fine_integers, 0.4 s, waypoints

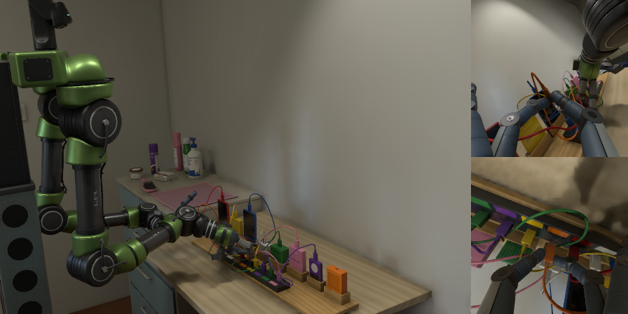R 541 -176 66, 69 0 -72, -35 87 -34, 53, tips 0 -14 146, 12 102 130, -12 10 142. L 450 11 153, 62 -73 30, -46 -64 -61, 48, tips 0 10 146, 12 -103 128, -12 -6 144. Base. Camera -201 -1519 748, 46 86 -23, 88 -48 -5
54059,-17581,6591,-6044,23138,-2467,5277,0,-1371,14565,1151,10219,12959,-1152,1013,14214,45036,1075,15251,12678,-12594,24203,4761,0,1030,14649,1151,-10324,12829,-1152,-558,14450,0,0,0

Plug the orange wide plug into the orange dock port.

54082,-17531,5660,-6377,22999,-2345,3797,0,-234,13964,1151,10372,12703,-1151,-1441,12812,45040,1038,15305,12763,-12614,24126,3214,0,63,14324,1152,-10337,12818,-1152,1366,13340,-6,-29,-6
